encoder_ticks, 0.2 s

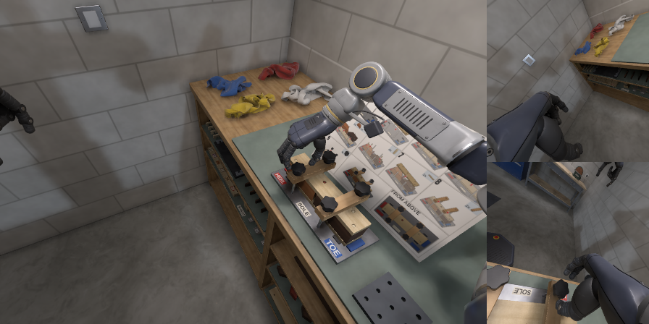R joints 39 85 -79 68 115 -84 -68, 529 -148 159, 0 0 -100, -10 100 0, 48, tips 15 15 124, 23 79 125, 6 79 125, -10 40 66, -22 39 59. L joints 89 97 -49 103 95 -92 18, 402 383 342, 0 0 -100, -100 0 0, 44, tips 15 -6 124, 15 -87 125, 6 -44 74, -10 -40 66, -21 -39 59. Torso joints 590. Base. Head 0 46. Camera 114 1 593, 69 0 -72, 0 -100 0
2496,3017,1148,2823,3360,1097,1279,48,15,15,124,23,79,125,6,79,125,-10,40,66,-22,39,59,3063,3147,1490,3223,3134,999,2254,44,15,-6,124,15,-87,125,6,-44,74,-10,-40,66,-21,-39,59,590,0,0,2048,2047,2571

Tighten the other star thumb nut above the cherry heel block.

2496,3014,1148,2823,3358,1099,1279,40,15,20,124,23,74,125,6,74,125,-10,40,66,-22,39,59,3062,3147,1490,3223,3134,999,2254,44,15,-6,124,15,-87,126,6,-44,74,-10,-40,65,-21,-39,59,590,0,0,2048,2047,2571
